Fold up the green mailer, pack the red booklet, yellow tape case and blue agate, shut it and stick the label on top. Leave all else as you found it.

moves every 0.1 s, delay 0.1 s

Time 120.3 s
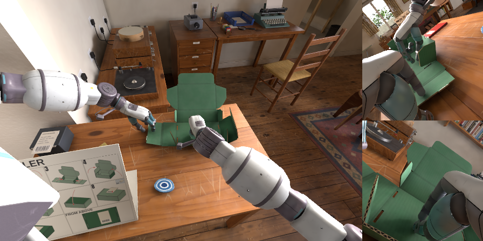C547 R516655372498596529495470595000t526546653i524572655m508554593e604620252 L459653377525597497404526512031t520483655i523418655m509445593e354547321 E529548

R500517500t501472504 L502464502t501494500
Rt500472504 L501463501t501483499
Rt499472504 L501469501t501482498
Rt498472504 L500482502
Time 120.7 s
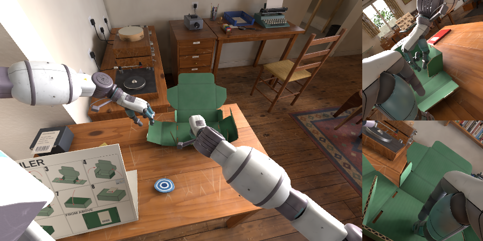C547 R516655372497596529495471595000t526545653i524572655m508554593e604620253 L460638377526597497404526512019t521471654i523418655m509445593e350543317 E529548

Rt497472503 L500494503
Rt496472503
Rt495472503 Lt500499500
Rt495472503
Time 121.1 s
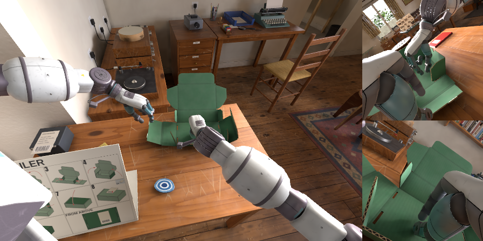C547 R516655372497596529495471595000t525545653i524572655m508554593e604620253 L460637377526597497404526512015t521467653i523418655m509445593e350542316 E529549

Rt494473503 L500501501
hold
Rt493473504 L500502502
hold
Rt493474504
Rt493474503
Rt492474503
